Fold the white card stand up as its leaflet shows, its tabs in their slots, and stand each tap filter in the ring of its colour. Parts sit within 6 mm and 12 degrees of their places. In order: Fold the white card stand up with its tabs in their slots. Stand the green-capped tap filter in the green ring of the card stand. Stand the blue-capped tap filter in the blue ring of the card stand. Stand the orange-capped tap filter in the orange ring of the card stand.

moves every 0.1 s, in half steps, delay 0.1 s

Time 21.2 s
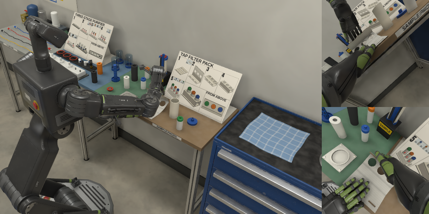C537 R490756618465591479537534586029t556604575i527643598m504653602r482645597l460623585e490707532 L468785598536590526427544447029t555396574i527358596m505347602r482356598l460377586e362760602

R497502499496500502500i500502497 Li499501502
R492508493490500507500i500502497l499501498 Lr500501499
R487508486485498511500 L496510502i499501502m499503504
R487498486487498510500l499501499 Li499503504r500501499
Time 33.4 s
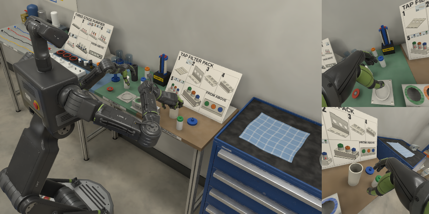C537 R522739576520593531598480498063t515507625i524585625m506585625r490540566l479539560e492709486 L462738642539591514472526407062t516494625i524417626m506417625r490460566l479461559e376749616

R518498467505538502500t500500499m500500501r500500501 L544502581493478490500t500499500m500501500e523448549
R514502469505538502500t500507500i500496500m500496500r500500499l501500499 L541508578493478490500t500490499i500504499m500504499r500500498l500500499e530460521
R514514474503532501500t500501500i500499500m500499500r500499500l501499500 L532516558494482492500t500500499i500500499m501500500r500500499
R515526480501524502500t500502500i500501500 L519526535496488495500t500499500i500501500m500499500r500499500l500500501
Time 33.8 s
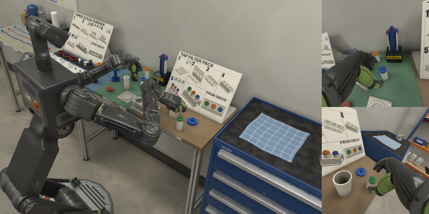C537 R528739570527592528594482469057t515510624i524581626m506582626r490541566l478540559e492710488 L472739660542590515489521403057t515491625i524419625m506419625r490460566l479461559e381738626

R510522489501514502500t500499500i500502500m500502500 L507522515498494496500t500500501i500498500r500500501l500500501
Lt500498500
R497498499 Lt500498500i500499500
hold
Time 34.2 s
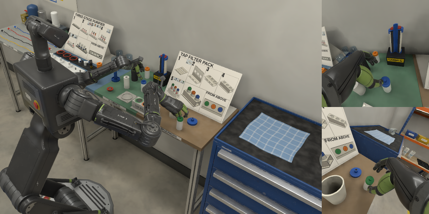C537 R531744567529592526589484458055t515512624i524582626m506582625r490540566l479539560e492712489 L475743665543589515495519402056t515489625i524419625m506418625r490460566l479461560e383738625

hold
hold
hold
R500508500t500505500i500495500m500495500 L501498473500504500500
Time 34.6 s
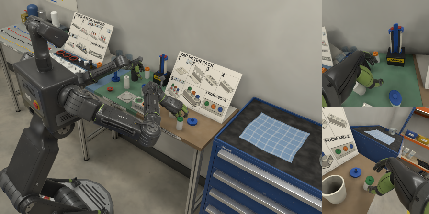C537 R530744567529592526589484458055t515512624i524582626m506582625r490540566l479539560e492712489 L475743665543589516495520402055t515489624i524418625m506418625r490460566l479461560e383738625

R503518501501500497500 L505498445500510500500
R505528502t500505500i500495500m500495500 L507498430499512503500
R506532504t500504500i500495500m500495500 L507498435499512503500
R504536505t500504500i500495500m500495500 L504498461
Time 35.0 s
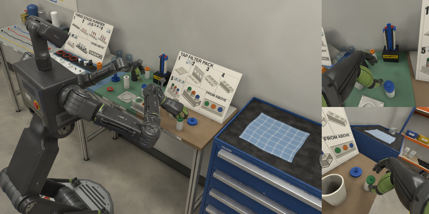C537 R532748567530592526589483458046t515516624i524577626m506577625r490540566l479539560e491714489 L476743655543589513489519402055t515489624i524418625m506418625r490460566l479461560e383740622

R503534505t500504500i500495500m500495500
R503530505t500504500i500494500m500495500
R500522504t500504500i500494500m500495500
R498512501t500504500i500494500m500495500
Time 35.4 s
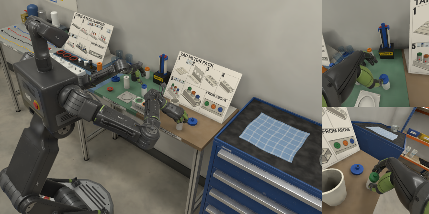C537 R533755568529592526589483458036t515520624i524571626m506571625r490540566l479539560e490717490 L477743650543590512486519403055t515489624i524418625m506418625r490460566l479461560e384740621

Rt500505500i500494500m500495500
Rt499500500i500494500m500495500
Rt500505499i500498499m500498499
Rt501512497i499496498m500496498r500500498l500501498
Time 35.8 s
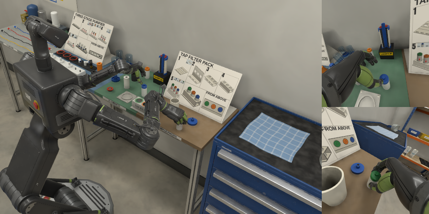C537 R533757568530592526589483458029t515522625i524565626m506567626r490540566l479539560e490717490 L477743650543590511486519403055t515489624i524418625m506418625r490460566l479461560e384740621

Rt502520495i499494497m500494497r500500497l501500497
Ri499492498m500493497
Ri499491498m500491497r500500497l501500497
Rt501517496r500500497
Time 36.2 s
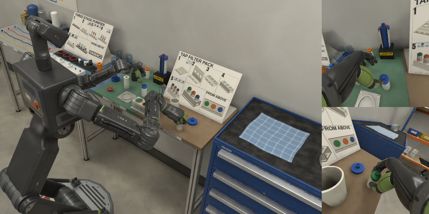C537 R533757569530592526589483458027t516524624i524565625m506567625r490540564l479539557e490717490 L477743650543590511486519403055t515489624i524418625m506418625r490460566l479461560e384740621

Rl500500498
Rr500500497l500500498
hold
Rr500501497l500501498
hold
L497498488500502500500
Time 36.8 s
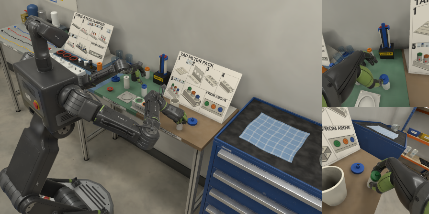C537 R533757569530592526589483458026t516524624i524564625m506567625r490540559l479539553e490717490 L477743650543590511486519403055t515489624i524418625m506418625r490460566l479461560e384740621

Rr500501498l500501499 L499498470500506500500
L500498467500506500500
L500498482500504500500
Rr499501499l500501499 L498498496
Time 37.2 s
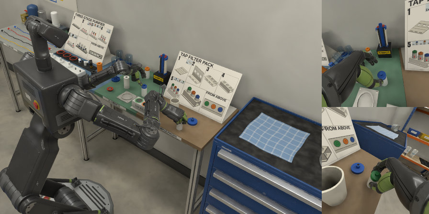C537 R533757569530592526589483458026t516524624i524564625m506567625r490541557l478541552e490717490 L477743646543590510483519403055t515489624i524418625m506418625r490460566l479461560e384741619

hold
hold
Rr500502499
L497500499t500495500i500505500m500505500
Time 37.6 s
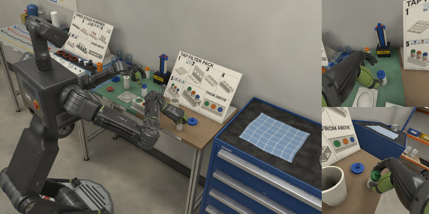C537 R533757569530592526589483458026t516524624i524564625m506567625r490542556l478542551e490717490 L478743645543590510483519403055t515489624i524418625m506418625r490460566l479461560e384741619

L498512501e498500505
Re504494503 L501526502t500495500i500505500m500505500
L504536503t500496500i500505500m500505500
L505544502498500501500t500496500m500505500
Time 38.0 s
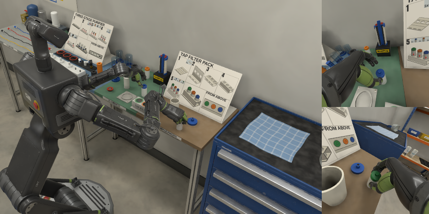C537 R533757569530592526589483458026t516524624i524564625m506567625r490543556l478542551e490717490 L478747645543590510483519403046t515484624i524423625m506423625r490460566l479461560e383742620

L505542502t500496500i500504500m500505500
L504532500t500496500i500504500m500505500
L502516499t500496500i500504500m500505500
Lt500496500i500504500m500505500
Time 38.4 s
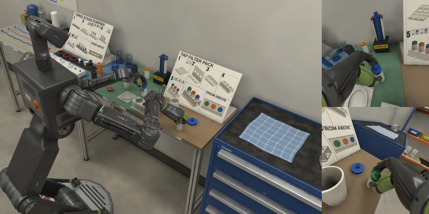C537 R533757569530592526589483458026t516524624i524564625m506567625r490543556l478542551e490717490 L480756646542590509483518403035t515479624i524428625m506430625r490460566l479461560e382744618

Lt500495500i500504500m500505500
Lt500499500i500504500m500502500
Lt500499500i500499500
Lt500492498i499502499m500503498r500500499l500500499
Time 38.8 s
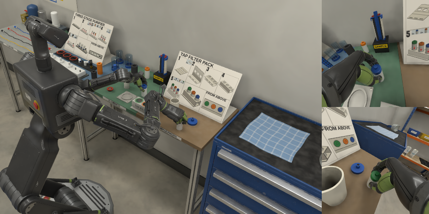C537 R533757569530592526589483458026t516524624i524564625m506567625r490543556l478542551e490717490 L480756646543590509483518403031t515478625i524432625m506433626r490460566l479461560e382744618

Lt501485497i499505499m500506498r500500497l501500497
Lt501481495i499508498m500508497
Lr500500497
Li499509498m500510497r500500497l501499497
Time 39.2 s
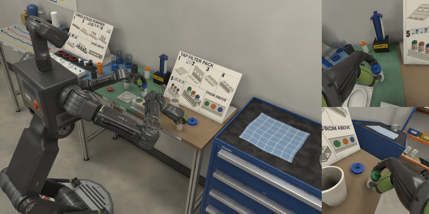C537 R533757569530592526589483458026t516524624i524564625m506567625r490543556l478542551e490717490 L480756646543590509483518403028t516475624i524432625m506433625r490460563l479461557e382744618

hold
Lr500500497
R498492501 L497494499i499508498r500500497l500500498
R501470497 L498474496
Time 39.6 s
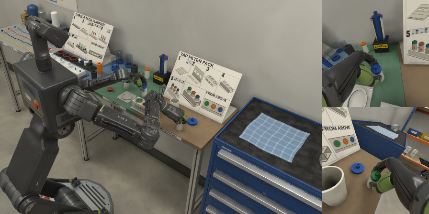C537 R533757569530592526589483458026t516524624i524564625m506567625r490543556l478542551e490717490 L480756646543590509483518403027t515475624i524432625m506434625r490460560l479460554e382744618

R503444496 L500448491499502498500r500499497l500500498
R504416494 L503426483497504499500e526472512
R507402492 L508420470498506501500e530458526
R522404481 L515436447496512502500r499499499l500499499e532454525
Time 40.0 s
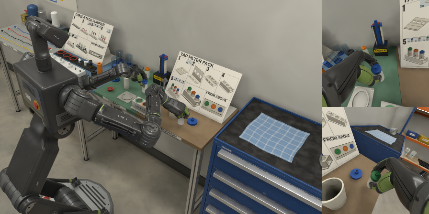C537 R535744568530592527589483458026t516524624i524564625m506566625r490543556l478542551e491713489 L481744643543590507481517403027t515476624i524432625m506434625r491459557l479460552e385741619

R535422471 L522464428495516503500e527456520
R542452463 L527484415493518503500e526456519
R542480463 L527494412493518503500r500498499l500499499e527454516
R525496477 L527496412492516502500e529454511
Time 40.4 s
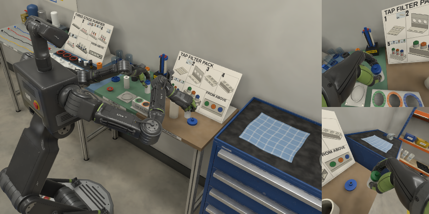C537 R543731561530592526589483458026t516524624i524564625m506566625r490543556l478542551e493706485 L486738626541591499469513406027t515476624i524433625m506434625r490459557l478459551e391732624

R506496493 L527496412492516502500e533450504
L526500413492518502500e534448502
L525502420492518502500e530450499
L516512440495514503500e523462498
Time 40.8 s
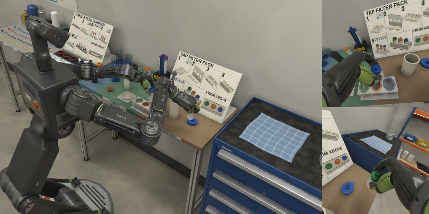C537 R545731559530592526589483458026t516524624i524564625m506566625r490543556l478542551e492705483 L493739607539591489458508410027t515476624i524433625m506434625r490457556l478458551e397721625

L509518463496510502500e513476499
L501512484e504490500
hold
hold
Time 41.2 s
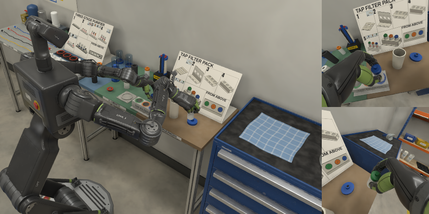C537 R545731559530592526589483458026t516524624i524564625m506566625r490543556l478542551e492705483 L495742599538591485452505412027t515476624i524433625m506434625r490457556l478458551e400715625

hold
hold
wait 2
R499496498
hold
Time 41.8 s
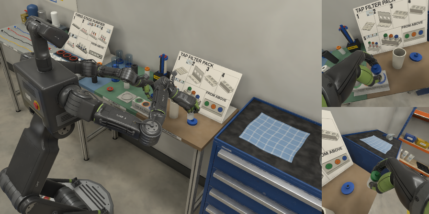C537 R545731559530592526589483458026t516524624i524564625m506566625r490543556l478542551e492705483 L495742600538591485452505412027t515476624i524433625m506434625r490457556l478458551e400716625

hold
hold
L500508504501500502500e502496499
L502518508e503492501
L502520508e502492504
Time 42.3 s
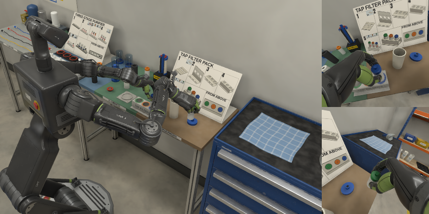C537 R545730559530592526589483458026t516524624i524564625m506566625r490543556l478542551e492705483 L495742600537592485452505412027t515476624i524433625m506434625r490457556l478458551e400715625

L499516507e502492504
L496516500505500497500e503494501
L495514494509500496500e504496498
R496498500 L495508494507500497500e505498496
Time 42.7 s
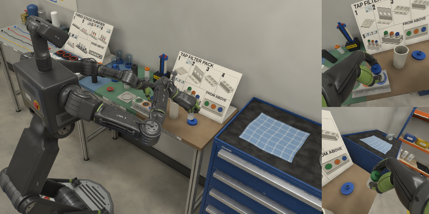C537 R545730559530592526589483458026t516524624i524564625m506566625r490543556l478542551e492705483 L496747601537592487452507412027t515476624i524433625m506434625r490457556l478458551e400714626

hold
hold
hold
L494520496505500497500e502498499
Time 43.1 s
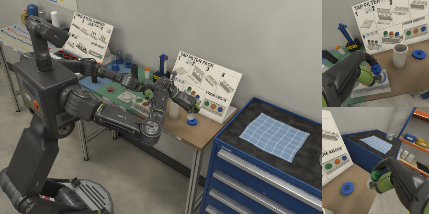C537 R545731559530592526589483458026t516524624i524564625m506566625r490543556l478542551e492705483 L495748600539592490453510413027t515476624i524433625m506434625r490457556l478458551e400714626

L494538492509500496500e505498496
L495534494507500497500e504502494
L497518499
L496508500
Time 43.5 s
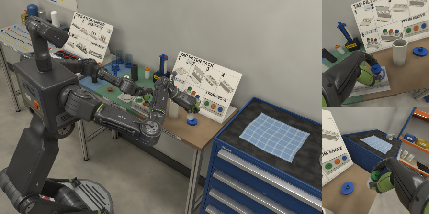C537 R545731559530592526589483458026t516524624i524564625m506566625r490543556l478542551e492705483 L495755599540591494453515413027t515476624i524433625m506434625r490457556l478458551e401714626

hold
L496500502
hold
Lt500487497i499505499m499507498
Lt500496499i500502499m500502499
Lt500501500i500499500m500499500
Lt500503500i500497500m500497500
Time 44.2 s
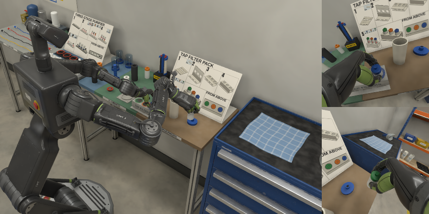C537 R545731559530592526589483458026t516524624i524564625m506566625r490543556l478542551e492705483 L495756599540591494453515413029t516476624i524432625m506433625r490457556l478458551e401714626

Lt500505500i500495500m500495500
Lt500513500i500485500m500483500r500502504l500501504
Lt500511500i500488500m500487500r500501504l500501503
Lt500507500i500492500r500502507l501502506
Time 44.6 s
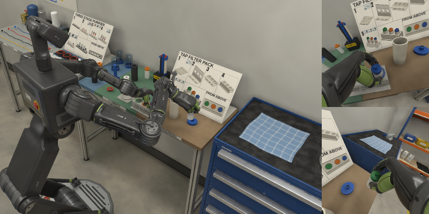C537 R545731559530592526589483458026t516524624i524564625m506566625r490543556l478542551e492705483 L495756600540591494453515413047t516485624i524422625m506423626r490458558l478459552e401714626

Ll500501503
Lr500500504
L497494499r500500502l500500502
L497472499r500500502
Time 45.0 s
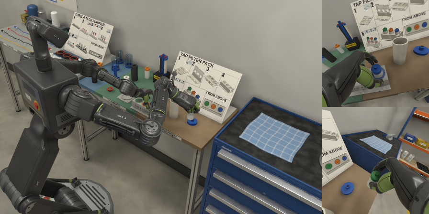C537 R545731559530592526589483458026t516524624i524564625m506566625r490543556l478542551e492705483 L495756600540591494453515413056t515489624i524418625m506418625r490459564l478460556e401714626

L496444502
L494424516r500500502l501500502e504456518
R493496503 L492418535500498500500e496444530
R477498517500496500500 L488444565498496501500e481458540
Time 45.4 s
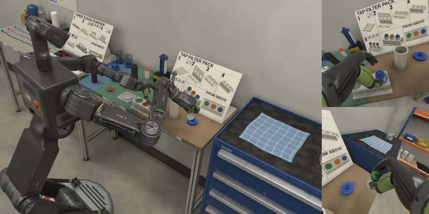C537 R545731559530592526589483458026t516524624i524564625m506566625r490543556l478542551e492705483 L495744602540591494453515413056t516489624i524418625m506418625r490459566l479461559e401709628

R456502534501490502500 L484478589496494502500
R436504552501486502500 L482496603496494500500
R421506563500484504500 L481500606497494499500
R416506566500482504500e505514544 L480500604497494499500e460496536
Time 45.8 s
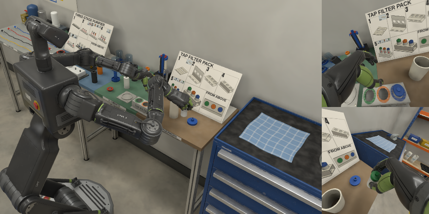C537 R535732568526592529592484465026t516524624i524564625m506566625r490543556l478542551e493707486 L492739621540591494457513411056t516489624i524418625m506418625r490459566l479461559e394704637

R415506564500480504500e504512547 L481500601496494500500e461492534
R417506563502482504500e502516552 L482500603496494500500e464494528
R418506565502482504500e500518557 L481500601497494499500e467496524
R418506565502482504500e496520562 L481500601497494499500
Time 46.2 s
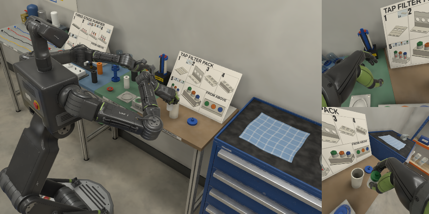C537 R517734582519593532597487478026t516524624i524564625m506566625r490543556l478542551e493710497 L489740644540591493461510409056t516489624i524418625m506418625r490459566l479461560e385703645

R416506566500480504500e494518562 L482500603497494499500
R416506566500480504500e491516566 L482500603496494500500
R418506565501482502500e488514569 L481500601496492502500
R419506567502482504500e484516569 L481500601498492501500
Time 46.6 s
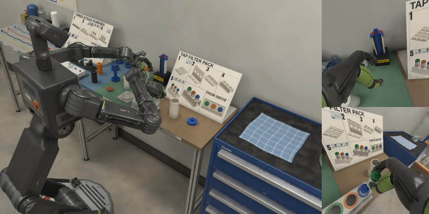C537 R499736597512593535599490492026t516524624i524564625m506567625r490543556l478542551e492714510 L485740666541591492465507407056t516489624i524418625m506418625r490459566l479461560e379702649

R416508566502480504500e478514572 L480498604497494499500
R416514566500480504500e477514568 L480498604497494499500
R423512562502480504500e477512559 L482500599497494499500
R443516544502482504500e482512537 L485500582497494499500
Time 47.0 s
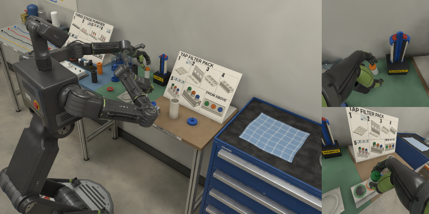C537 R481738612505593537600493507026t516524624i524564625m506566625r490543556l478542551e488717526 L482741689541591491469505405056t516489624i524418625m506418625r490459566l479461560e379700650

R465522525502486504500e488512517 L488498561
R484514508 L494496529
L497496508502498499500
hold
